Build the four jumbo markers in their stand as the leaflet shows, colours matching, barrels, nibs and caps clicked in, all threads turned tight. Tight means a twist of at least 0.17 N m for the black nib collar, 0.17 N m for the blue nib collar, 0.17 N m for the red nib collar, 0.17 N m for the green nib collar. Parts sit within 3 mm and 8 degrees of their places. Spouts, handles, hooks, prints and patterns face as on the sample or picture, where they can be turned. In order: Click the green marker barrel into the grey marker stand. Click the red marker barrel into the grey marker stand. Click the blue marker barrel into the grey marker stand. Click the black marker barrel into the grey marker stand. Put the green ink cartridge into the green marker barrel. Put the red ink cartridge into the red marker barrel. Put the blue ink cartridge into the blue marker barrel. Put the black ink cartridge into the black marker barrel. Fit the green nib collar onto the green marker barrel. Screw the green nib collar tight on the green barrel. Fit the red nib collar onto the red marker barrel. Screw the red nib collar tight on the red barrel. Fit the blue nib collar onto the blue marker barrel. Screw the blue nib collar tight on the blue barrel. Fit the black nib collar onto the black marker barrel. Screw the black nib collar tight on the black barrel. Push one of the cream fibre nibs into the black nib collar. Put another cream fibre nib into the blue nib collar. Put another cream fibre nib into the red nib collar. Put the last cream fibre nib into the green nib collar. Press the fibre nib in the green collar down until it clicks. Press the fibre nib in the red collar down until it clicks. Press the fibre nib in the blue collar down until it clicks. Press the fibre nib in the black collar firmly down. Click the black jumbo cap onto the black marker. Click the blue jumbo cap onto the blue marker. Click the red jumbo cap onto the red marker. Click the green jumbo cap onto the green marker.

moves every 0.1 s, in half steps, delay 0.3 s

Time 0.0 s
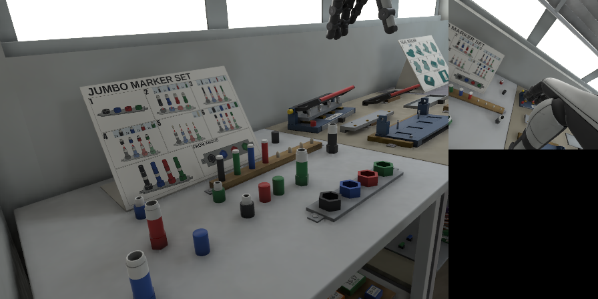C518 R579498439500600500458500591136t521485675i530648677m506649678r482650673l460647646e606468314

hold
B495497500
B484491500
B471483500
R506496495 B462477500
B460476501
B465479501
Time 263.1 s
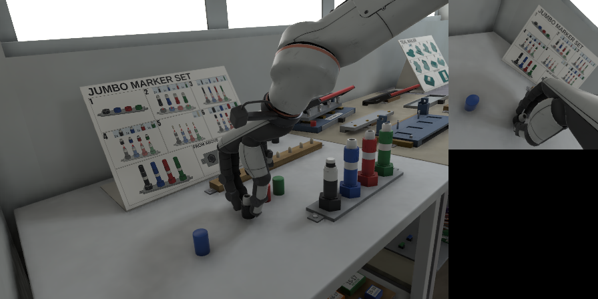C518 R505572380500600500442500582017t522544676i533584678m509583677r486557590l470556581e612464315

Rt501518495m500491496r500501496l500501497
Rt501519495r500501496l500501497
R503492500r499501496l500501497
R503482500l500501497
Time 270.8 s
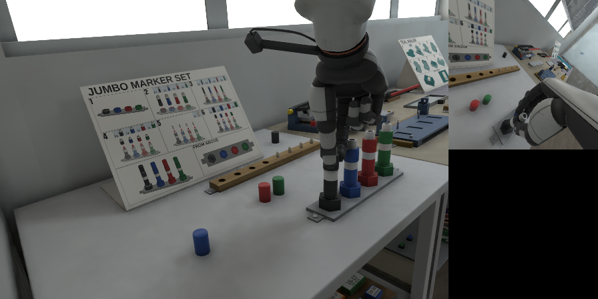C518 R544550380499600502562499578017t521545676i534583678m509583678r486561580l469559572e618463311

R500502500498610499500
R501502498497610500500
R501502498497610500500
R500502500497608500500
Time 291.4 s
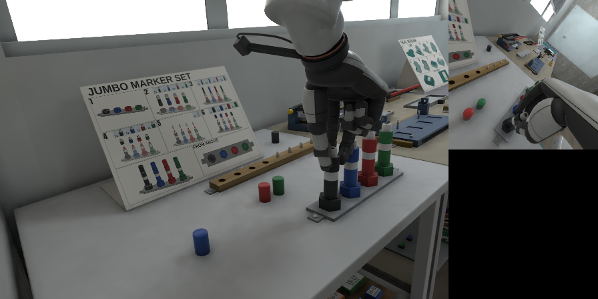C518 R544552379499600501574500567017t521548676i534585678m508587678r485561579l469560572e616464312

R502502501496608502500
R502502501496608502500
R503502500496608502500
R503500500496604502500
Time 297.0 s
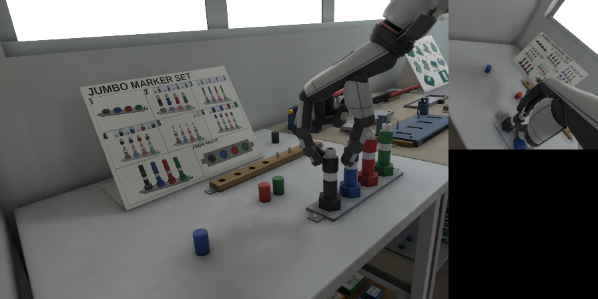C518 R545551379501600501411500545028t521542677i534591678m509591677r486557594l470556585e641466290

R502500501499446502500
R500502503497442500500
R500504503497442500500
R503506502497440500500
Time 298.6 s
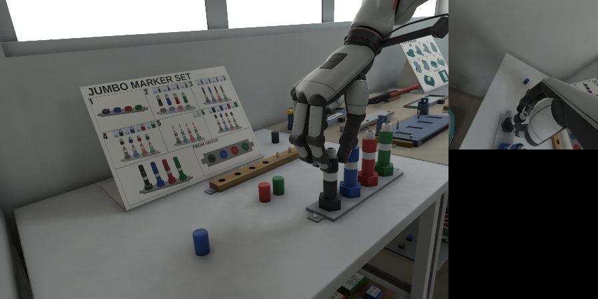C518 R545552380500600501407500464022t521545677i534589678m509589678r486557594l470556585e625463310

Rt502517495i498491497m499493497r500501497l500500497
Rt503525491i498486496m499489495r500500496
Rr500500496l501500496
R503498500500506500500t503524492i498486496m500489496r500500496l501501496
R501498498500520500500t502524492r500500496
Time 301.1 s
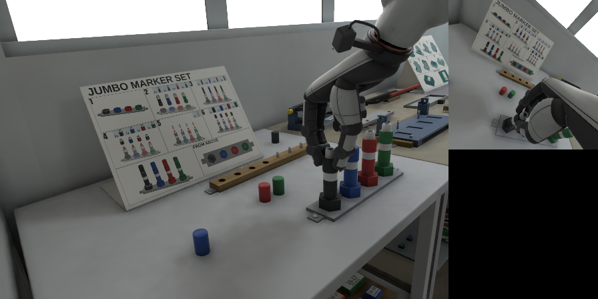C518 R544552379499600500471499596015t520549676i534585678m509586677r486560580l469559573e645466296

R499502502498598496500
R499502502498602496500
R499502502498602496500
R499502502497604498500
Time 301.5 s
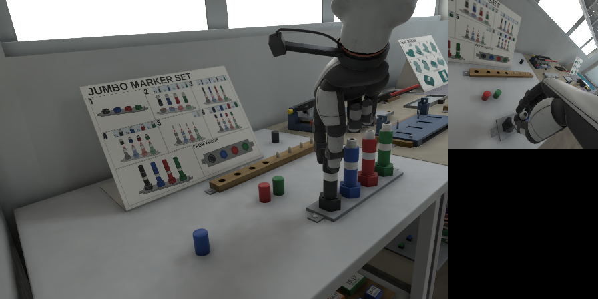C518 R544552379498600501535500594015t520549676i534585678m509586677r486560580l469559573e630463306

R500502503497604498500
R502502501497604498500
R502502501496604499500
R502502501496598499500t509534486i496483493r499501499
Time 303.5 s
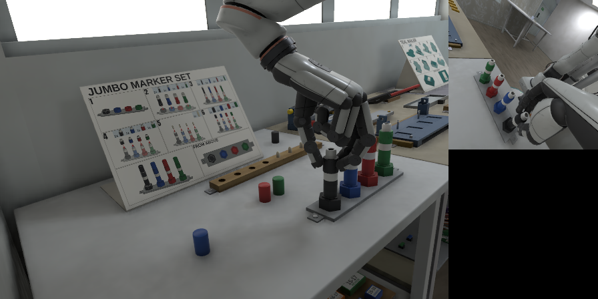C518 R544552380500600500592500460019t512547676i535585677m508590678r485561579l469559573e595472330

R503498500500498500500t505499501i499502501m500498500r500499506l502496506
R503494500500490500500i500499500r500500503l501498507
R504486498500478500500r500500503l500500505
R502476497500460500500r500500503l500501504
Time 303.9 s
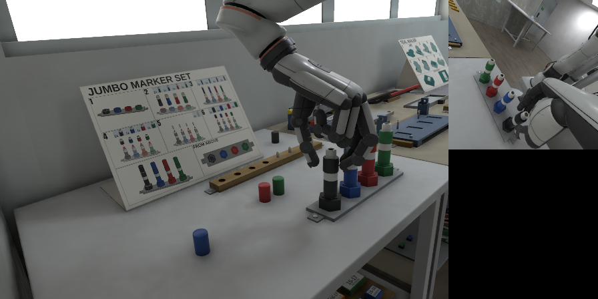C518 R544553380500600500592500460034t519540676i534595678m509596678r486557586l469556577e594472330

R501468498500444500500t501500500r500500503
R501460498500430500500r500500503l501500501
R504454498500422500500r500500503
R504448498502418501500
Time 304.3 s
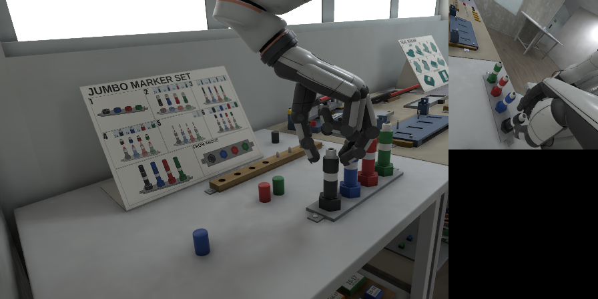C518 R544548380500600500599500488032t521540677i534593678m509593678r486557591l469556584e597470326

R503450500502424501500
R501454498500432500500
R503462500500446500500
R503474502502464501500
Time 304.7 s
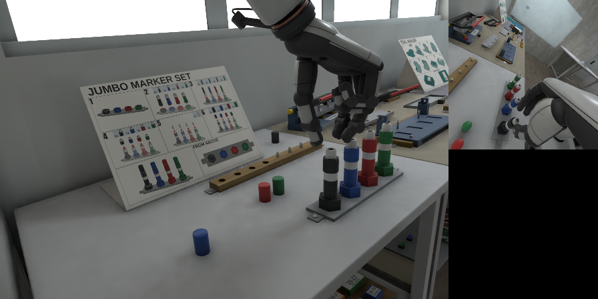C518 R544538380500600500589500546032t521540677i534593678m509593678r486557594l470555585e610465316

R502486501502480501500
R500494500502490501500
hold
hold
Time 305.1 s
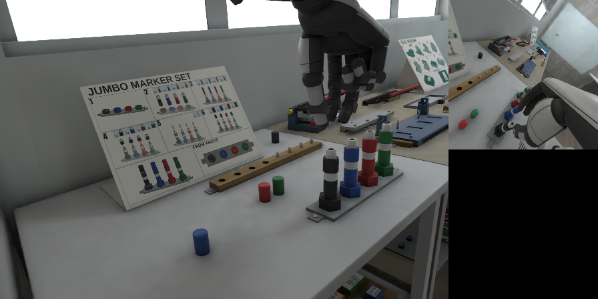C518 R544532380500600500570500571032t521540677i534593678m509593678r486557594l470555585e618463311

hold
Rt500497501i500504502m500498499
Rt500484503i498520504m499484487
Rt500466502i494535502m499470462
Rt501459499i490544496m500476448
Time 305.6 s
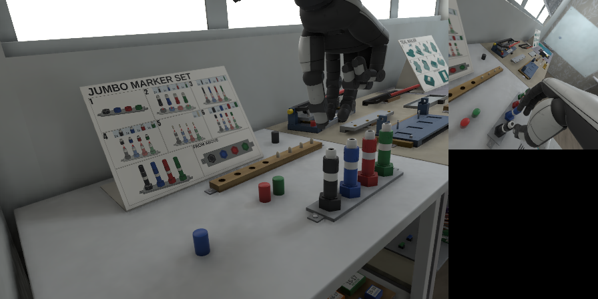C518 R544532380500600500569500572033t521539677i534595679m509593678r486557594l470555585e619463311

Rt500463496i490533495m501491451
Rt500478496m501498470
hold
Rm500499495
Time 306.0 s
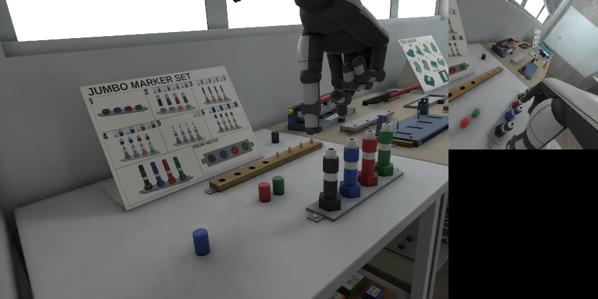C518 R544532380500600500569500572087t522494678i524643678m508563620r486557594l470555585e619463311

Rm500500498
R503500502t500504501i500490502
R500504513500496500500t500509502i500484502
R498510526500490500500t500513501i500484501
R493518545500482500500t500513500i500488500
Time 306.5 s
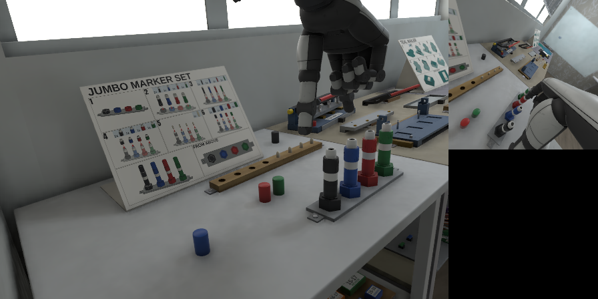C518 R544532380500600500569500572099t521484675i521648676m508562606r486557594l470555585e619463311

R489522564500470500500t500510500i500489500
R487528578500458500500t500510500i500488500
R487530583502450501500t500511500i500488500
R486530585502444504500t500510500i500488492
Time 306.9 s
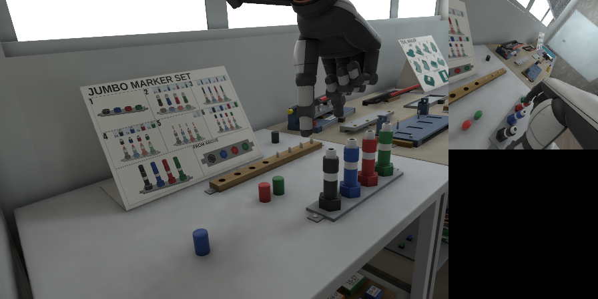C518 R542535388501600500561500579072t522501677i521627678m508562606r486557594l470555585e617463313

R486530585502442504500t500510500i501488484
R486528582504442505500t500509498i502489481
R487528580504440505500t500509493i502490488
R488528579504440505500t500510486i501490495
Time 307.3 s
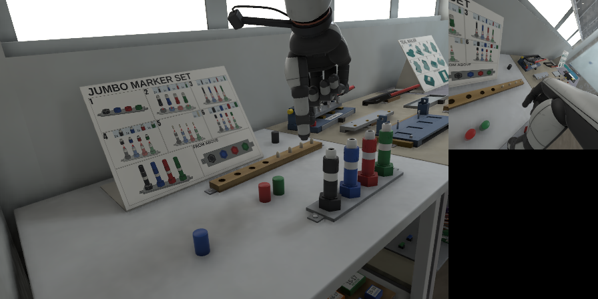C518 R539542406502600498526501596050t522513677i522608673m508562606r486557594l470555585e617464315

R486530582505442504500t501510481i501491499
R487530580505450504500t502511485
R488528576504454505500t502510493i501496500
R490528573504460505500t501508498
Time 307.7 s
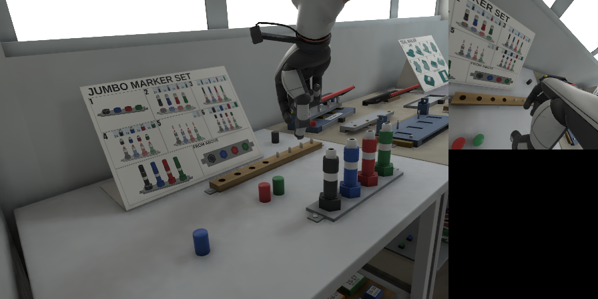C518 R535549424502600498481502598029t522528666i524595657m509562606r486557594l470555585e614465321

R492530567504468505500t501506500
R495526546502480504500t500504500
R498518526503488502500
R500510510t500499499i500498499
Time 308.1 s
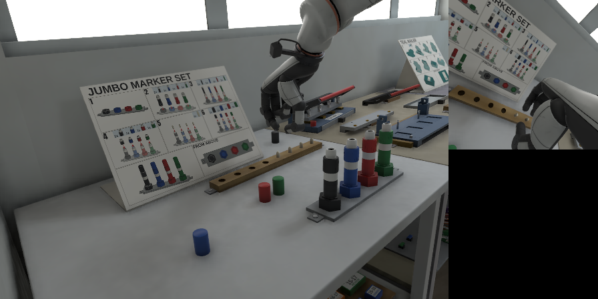C518 R532557440502600499449501586015t524540655i525590657m509562606r486557594l470555585e609468334

R502506501t500501499i500496498m500500498r500500498l500500498
R501504498t500499500i500499500m500501500r500500499l501500500
R501504498t500502500i499501500m500500501r500500501l500500501
R501504498r500500501l500500501
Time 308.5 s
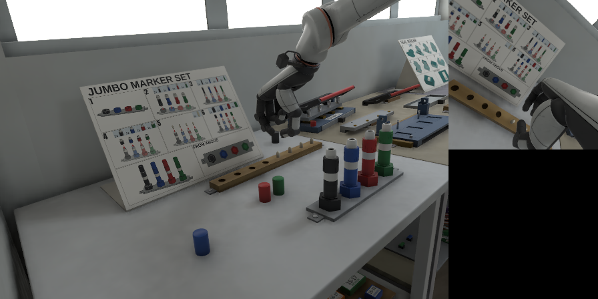C518 R531561445501600500443500582012t524542654i525589657m509562605r486557594l470555585e608470337

R501506498i500501500
R501506498
R501504498
R503504500
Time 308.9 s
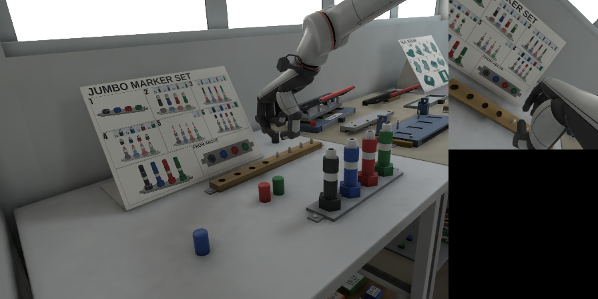C518 R531562445501600501443500582010t524543654i525589656m509561606r486557594l470555585e608470337

R503504500
R501506498
R501506498
R501506498
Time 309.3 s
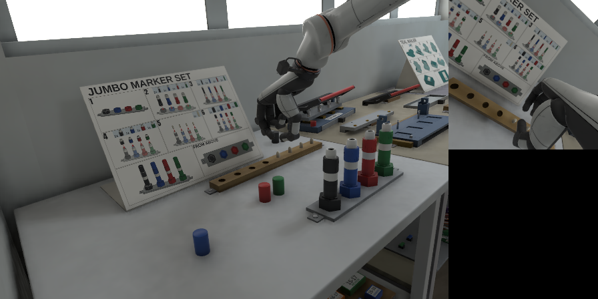C518 R531564445501600501443500582010t524544654i525590656m509561606r486557594l470555585e607470338

R503504500
R503504500
R503504500
R501504498
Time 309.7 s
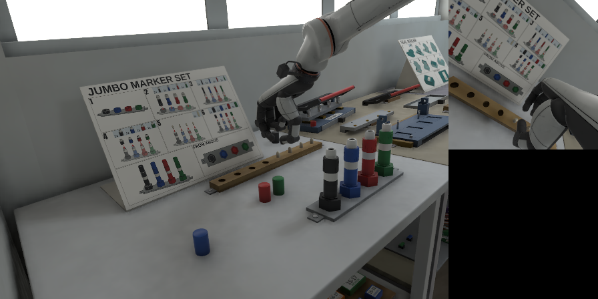C518 R531565445501600501443500582010t524544654i525590656m509561606r486557594l470555585e607470338

R501504498
R501506498
R503504500
R503502500
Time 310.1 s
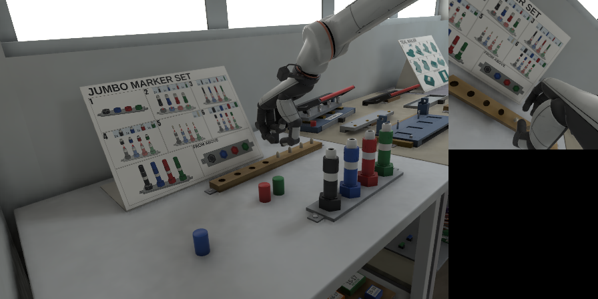C518 R531567446501600501443500582010t524544654i525590656m509561606r486557594l470555585e607470338

hold
R501498498
hold
hold
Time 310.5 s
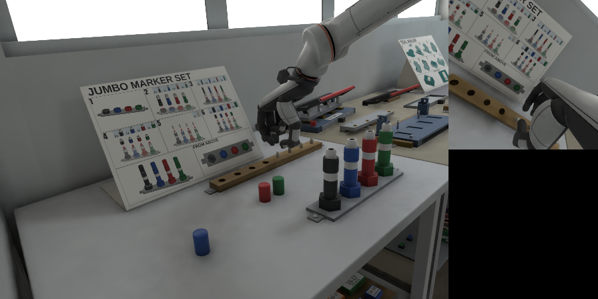C518 R531568446501600501443500582010t524544654i525590656m509561606r486557594l470555585e607471339

hold
hold
R501496498
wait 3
R503510500
R503522500
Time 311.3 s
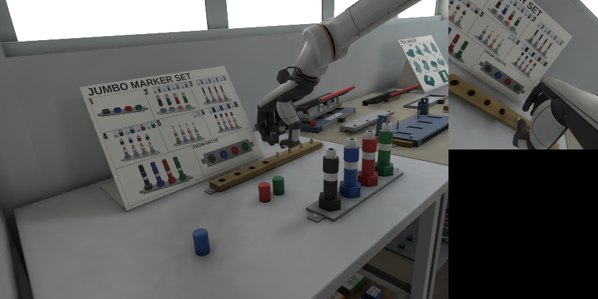C518 R531568445501600501443500582010t524544654i525590656m509561606r486557594l470555585e607471338

R503526500499500502500
R502522497
R502512497
hold
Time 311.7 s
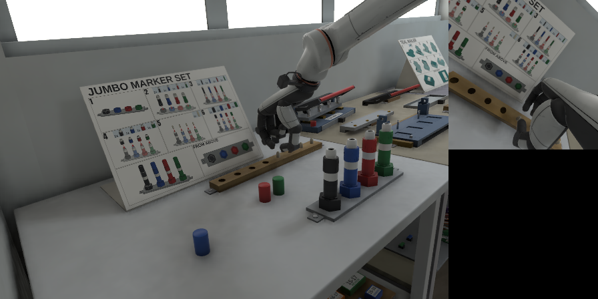C518 R531571446501600500443500582010t524544654i525590656m509561606r486557594l470555585e606471339

hold
Rt500502500i500497500
Rt500504500i500495500
Ri500495500
Rt500503500i500495500
